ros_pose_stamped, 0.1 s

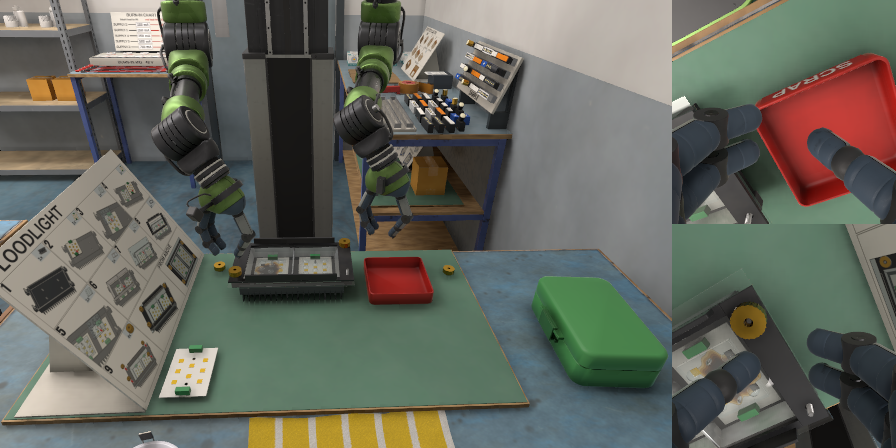R 455 -106 875, -2 -2 -100, -40 -92 3, 28, tips 0 -23 146, 12 22 146, -12 22 147. L 391 212 877, -2 -1 -100, 50 86 -2, 27, tips 0 23 145, 12 -21 147, -12 -22 146. Base. Camera 1183 70 1347, -87 4 -50, 5 100 1
right_pose: {position: {x: 0.4550, y: -0.1062, z: 0.8754}, orientation: {x: 0.979, y: -0.203, z: -0.009, w: 0.012}}
right_gripper: {position: 0.0276}
right_thumb: {thumb_x: 0.0000, thumb_y: -0.0229, thumb_z: 0.1457}
right_index: {index_x: 0.0115, index_y: 0.0219, index_z: 0.1462}
right_middle: {middle_x: -0.0115, middle_y: 0.0218, middle_z: 0.1468}
left_pose: {position: {x: 0.3908, y: 0.2118, z: 0.8772}, orientation: {x: -0.261, y: -0.965, z: 0.009, w: 0.007}}
left_gripper: {position: 0.0271}
left_thumb: {thumb_x: 0.0000, thumb_y: 0.0227, thumb_z: 0.1450}
left_index: {index_x: 0.0115, index_y: -0.0215, index_z: 0.1469}
left_middle: {middle_x: -0.0115, middle_y: -0.0216, middle_z: 0.1465}
base: {forward: 0.0000, left: 0.0000, turn_left: 0.000}

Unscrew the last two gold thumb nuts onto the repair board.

right_pose: {position: {x: 0.4717, y: -0.0960, z: 0.8748}, orientation: {x: 0.906, y: -0.424, z: -0.003, w: 0.002}}
right_gripper: {position: 0.0274}
right_thumb: {thumb_x: 0.0000, thumb_y: -0.0228, thumb_z: 0.1452}
right_index: {index_x: 0.0115, index_y: 0.0214, index_z: 0.1461}
right_middle: {middle_x: -0.0115, middle_y: 0.0217, middle_z: 0.1469}
left_pose: {position: {x: 0.3859, y: 0.1714, z: 0.8768}, orientation: {x: -0.524, y: -0.851, z: 0.005, w: 0.004}}
left_gripper: {position: 0.0268}
left_thumb: {thumb_x: 0.0000, thumb_y: 0.0225, thumb_z: 0.1450}
left_index: {index_x: 0.0115, index_y: -0.0208, index_z: 0.1469}
left_middle: {middle_x: -0.0115, middle_y: -0.0217, middle_z: 0.1464}
base: {forward: 0.0000, left: -0.0001, turn_left: 0.000}
